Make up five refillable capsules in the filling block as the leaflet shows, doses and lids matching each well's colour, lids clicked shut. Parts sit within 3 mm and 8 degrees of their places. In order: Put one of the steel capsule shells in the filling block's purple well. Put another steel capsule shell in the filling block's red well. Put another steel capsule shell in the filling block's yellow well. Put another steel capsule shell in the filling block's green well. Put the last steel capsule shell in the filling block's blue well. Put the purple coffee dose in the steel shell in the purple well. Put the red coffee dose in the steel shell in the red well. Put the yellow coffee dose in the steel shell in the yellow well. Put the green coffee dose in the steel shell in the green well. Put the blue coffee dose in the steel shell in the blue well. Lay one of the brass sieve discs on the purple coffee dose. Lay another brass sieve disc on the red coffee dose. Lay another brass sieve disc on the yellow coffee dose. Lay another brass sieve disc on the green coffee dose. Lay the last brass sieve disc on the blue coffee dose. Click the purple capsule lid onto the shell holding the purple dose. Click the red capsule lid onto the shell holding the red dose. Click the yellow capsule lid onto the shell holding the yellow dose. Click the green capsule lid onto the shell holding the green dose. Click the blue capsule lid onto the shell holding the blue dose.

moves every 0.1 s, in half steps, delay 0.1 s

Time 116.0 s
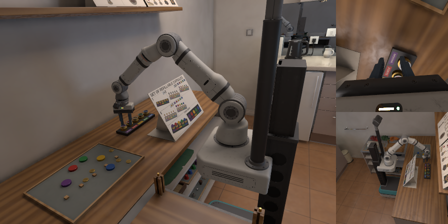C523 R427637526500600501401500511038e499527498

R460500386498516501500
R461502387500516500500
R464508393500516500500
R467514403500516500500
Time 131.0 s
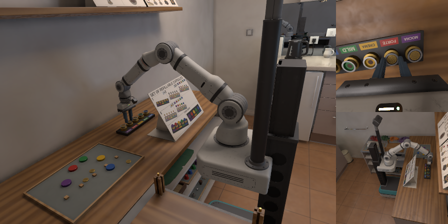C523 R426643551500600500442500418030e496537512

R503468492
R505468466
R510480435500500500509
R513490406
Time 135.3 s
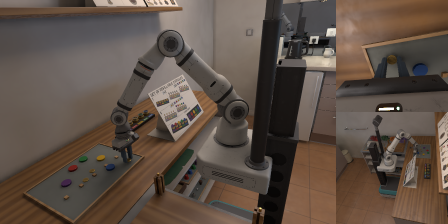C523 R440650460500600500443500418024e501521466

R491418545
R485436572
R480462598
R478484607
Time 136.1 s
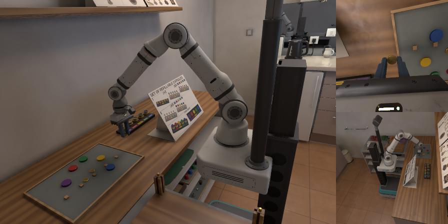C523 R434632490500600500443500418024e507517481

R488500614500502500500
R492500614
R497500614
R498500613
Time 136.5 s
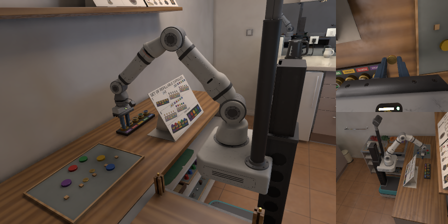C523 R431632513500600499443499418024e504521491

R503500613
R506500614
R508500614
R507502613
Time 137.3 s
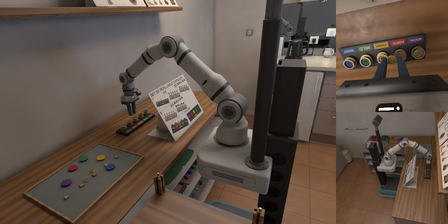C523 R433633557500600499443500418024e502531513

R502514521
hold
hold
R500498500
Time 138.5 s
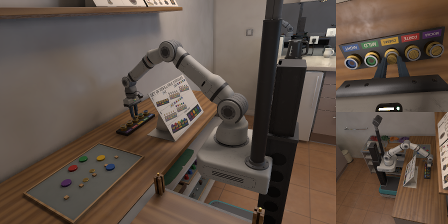C523 R434641564500600500443500418024e500537518

R502508499
R502504499500500500510
R500500500500500500506
R500500500
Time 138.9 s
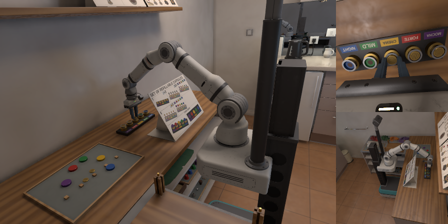C523 R434643564500600500443500418027e500537518

hold
hold
hold
R500490500
R499474498
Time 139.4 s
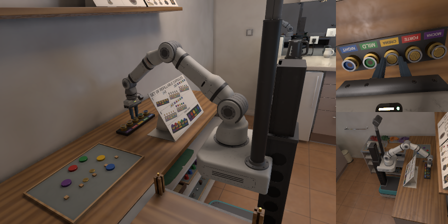C523 R434643564500600500443500418030e500537518

R495466482
R488474454
R478486426500500500509
R473494406
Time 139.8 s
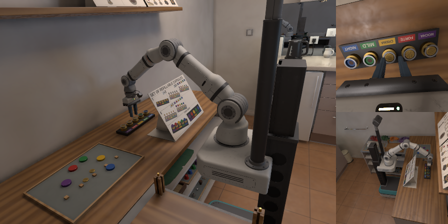C523 R433638560500600500443500418030e501534515

R470496396
R470498392
R469500390
R470500392
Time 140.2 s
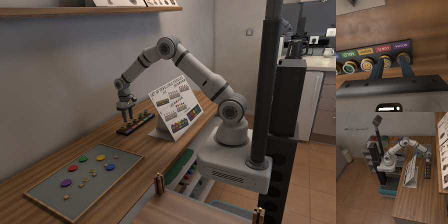C523 R427637540500600500443500418039e499531505

R470500392
R468498393500498500500
R468498391
R469498390
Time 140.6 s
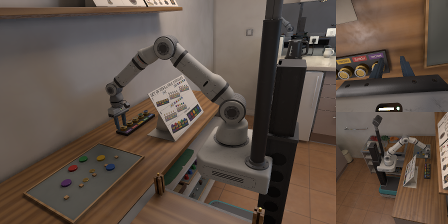C523 R421637519500600500443500418039e496529495

R470500392
R470500392
R468500393
R468500391
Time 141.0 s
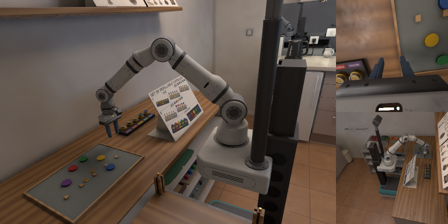C523 R415637497500600500443500418039e493530484

R468500393
R470500392
R470500392
R468502391
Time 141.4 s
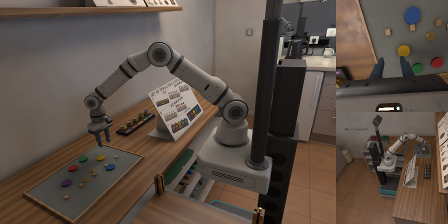C523 R408637475500600500443500418039e489533474

R468504395
R471510403
R478518421
R486526446
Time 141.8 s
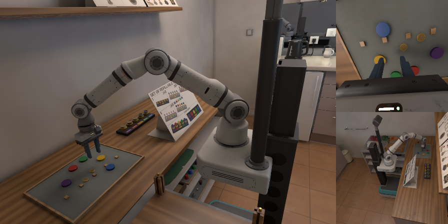C523 R402638454500600500443500418039e485539463

R493522472
R497512490
hold
R500500500
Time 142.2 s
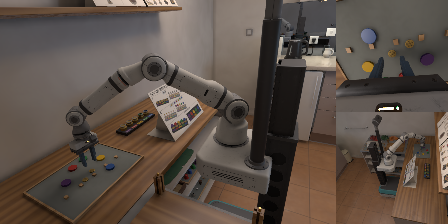C523 R400642447500600500443500418039e483543460

hold
R500502500
R500520500
R498540501
R498546501
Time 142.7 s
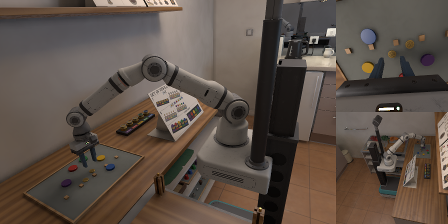C523 R400643447500600500443500418039e482543460

R498540501
R500528500
R500520500
hold
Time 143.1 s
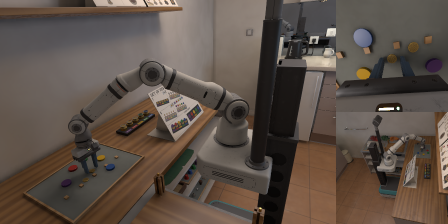C523 R400652447500600500443500418039e480547459

R502504499
hold
R500500500500498500482
R500498500
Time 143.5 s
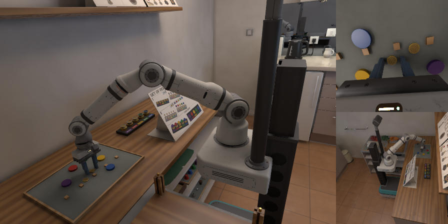C523 R400653447500600500443500418039e480548459

R500498500500500500500
hold
hold
hold
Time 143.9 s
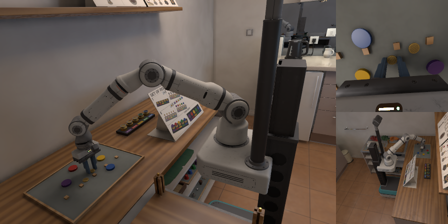C523 R400653447500600500444500417025e480548459

R500488500500500500495
R500468500
R503440505
R505416515
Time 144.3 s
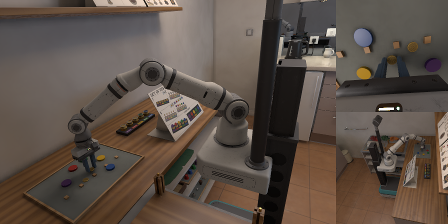C523 R400651447500600500444500417024e480547459

R513412538
R521426568
R530454595
R534478608
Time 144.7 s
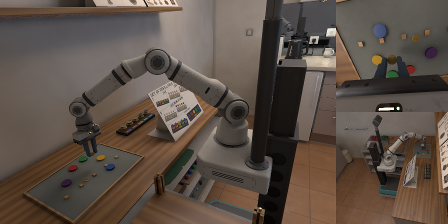C523 R403634456499600500444499417024e486537464

R537494614
R538500615
R538500615
R538500615
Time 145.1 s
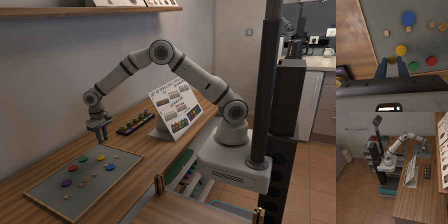C523 R410632479500600500444499417024e491530474

R538500615
R535500614
R535500614
R537500614
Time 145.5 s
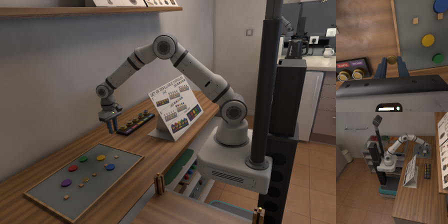C523 R417632502500600500444499417024e496527485

R538498615
R538498615
R535500614
R535500614
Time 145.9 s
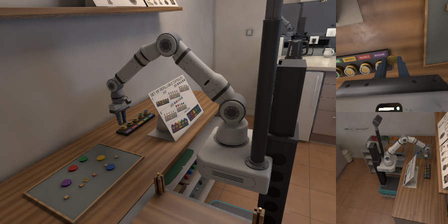C523 R425632525500600500444500417024e499526496

R535500614500500500500
R538500615
R538500615
R538500615
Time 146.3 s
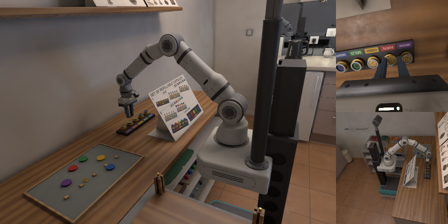C523 R432632548500600499444499417024e502528507

R535502610
R532508605
R527514589
R521518563
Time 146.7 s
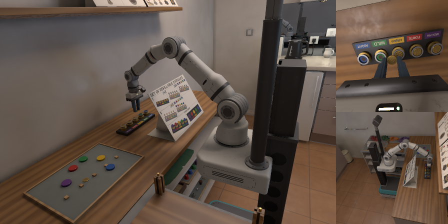C523 R439633570500600499444499417024e505532518

R513516536
R505508515
hold
hold
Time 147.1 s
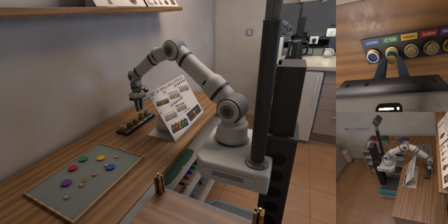C523 R441636577500600500444500417024e505536523

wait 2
R501510497
R502522499
R502528499
R502526499
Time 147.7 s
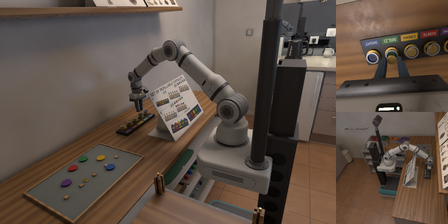C523 R441638576500600500444500417024e505537524

R502520499
R500516500
R500510500
R500506500500500500510
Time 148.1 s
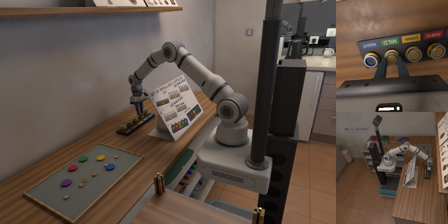C523 R441642576500600500444500417024e504538525

R500500500500500500506
R500500500
hold
R500496500
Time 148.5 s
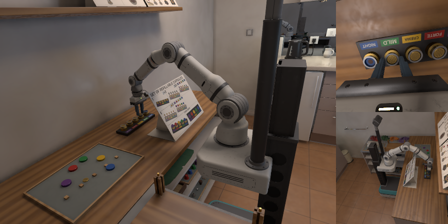C523 R441643577500600500444500417030e503539525

R499482498
R498468492
R491468464500504500500
R483480435500508500509
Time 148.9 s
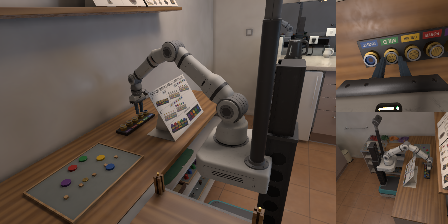C523 R441640576500600500444500417030e504537524

R472492409500514500500
R470496396500518500500
R467498389500522500500
R468498386500522500500
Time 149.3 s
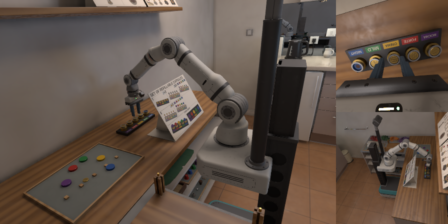C523 R437638563500600500438500421038e503532515

R466498387500522500500
R468500388500520500500
R468500388498520501500
R468498386498522501500
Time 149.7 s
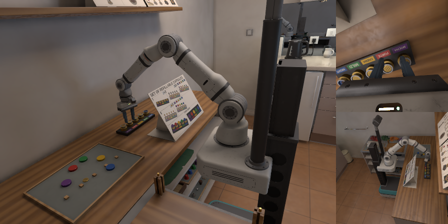C523 R430638537500600501426500433039e500528504

R468498386500522500500
R466500387500522500500
R467500389500520500500
R467500389498520501500
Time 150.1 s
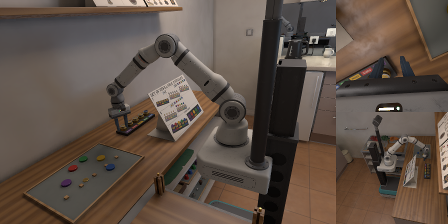C523 R423637515500600501417500445039e497527493

R468498386498520501500
R468500386498522501500
R467500389500522500500
R467500389499522498500
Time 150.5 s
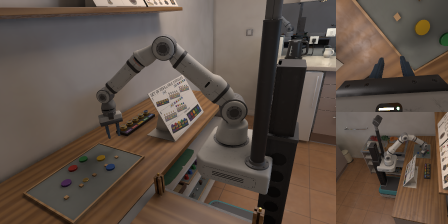C523 R416637492499600500409499457039e494528482

R466498387500520500500
R468500386500520500500
R468500386498520501500
R467500389498522501500
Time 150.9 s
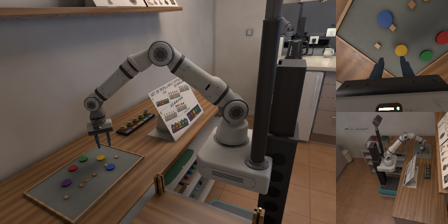C523 R410637470500600501404500471039e490532471

R467500389498522501500
R468502388500522500500
R468508393500520500500
R472516404500520500500
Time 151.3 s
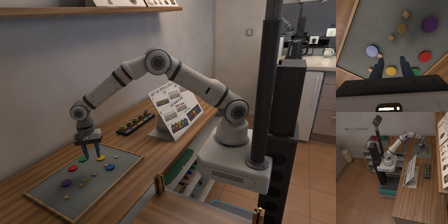C523 R403637447500600500401500486039e486538460

R478522430498516501500
R487526457498512501500
R495518480
R499508494500504500500
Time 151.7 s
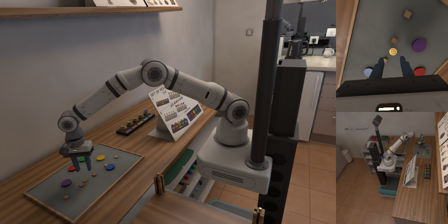C523 R399641432500600500400500498039e482546452

hold
R501498502
hold
hold
R498520501
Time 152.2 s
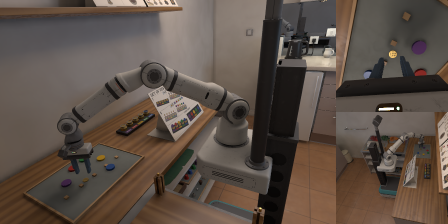C523 R398642432500600500400500499039e481547452

R496540502
R496550502
R496540502
R500528500
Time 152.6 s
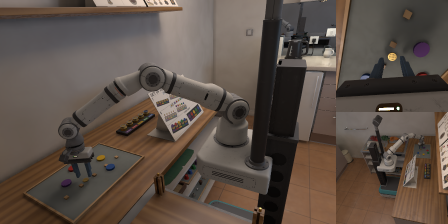C523 R398648432500600500400500499039e480551452

R500520500
R500510500
hold
hold
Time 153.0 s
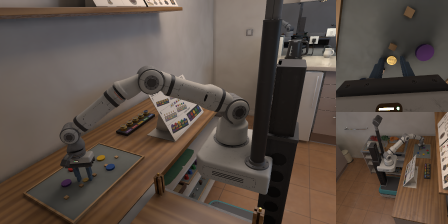C523 R398653432500600500400500499039e478553451

R500500500500500500482
hold
hold
hold
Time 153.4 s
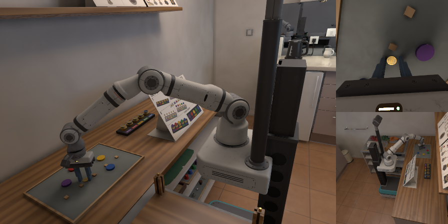C523 R398653432500600500400500499027e478553452

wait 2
R500496500500500500495
R500478500
R501456502
R504430507501496502500
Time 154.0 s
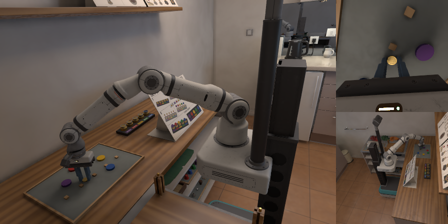C523 R398652432500600500400500499024e479552452

R507416519500492500500
R514418546500486500500
R524436575500484500500
R532462598500482500500
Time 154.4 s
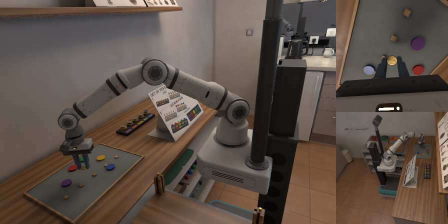C523 R399639434500600500400500496024e483543455

R536484607499482498500
R535498610499480498500
R536500612502480499500
R536498612502482499500
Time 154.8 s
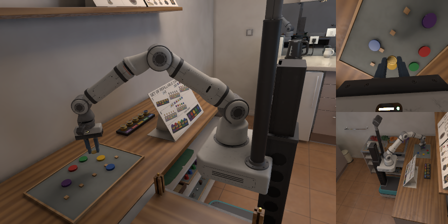C523 R406633456500600499402500481024e489533465

R538500611502482499500
R535500610500482500500
R535500610500482500500
R535498610500482500500
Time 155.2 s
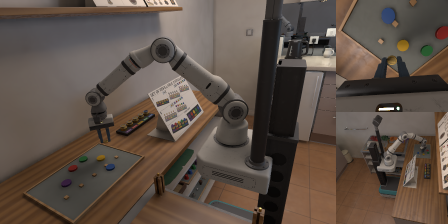C523 R413633479500600500405500469024e494528476

R537500609500480500500
R535500610500480500500
R538500611502482499500
R536500612502482499500
